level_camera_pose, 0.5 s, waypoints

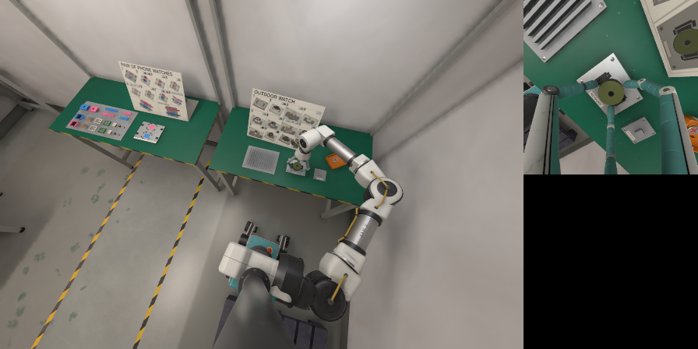R 213 980 434, -1 100 0, 98 1 18, 58, tips 0 -35 200, 30 18 200, -31 18 200. Camera 1764, 0 93 36, 100 0 0
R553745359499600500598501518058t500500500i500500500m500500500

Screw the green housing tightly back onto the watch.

R553745359499600500599501514030t500540488i454473481m547473481
